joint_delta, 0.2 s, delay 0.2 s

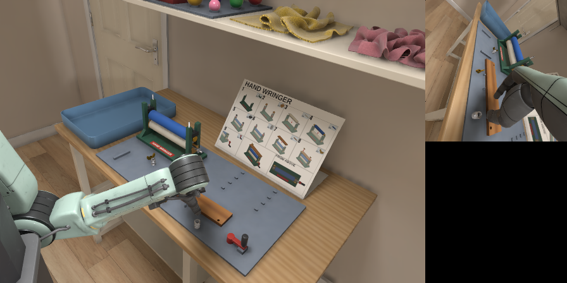R joints 102 7 107 41 -101 -92, 117 -460 87, 0 -30 -96, 100 -4 1, 18, tips 19 30 149, 20 82 150, 8 52 89, -14 49 80. Torso joints 727. Base. Camera -455 -267 713, 77 -32 -56, -34 -94 6

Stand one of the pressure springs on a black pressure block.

R521493495491507491501t500500500i500500500m500500500r500500500 B500500500
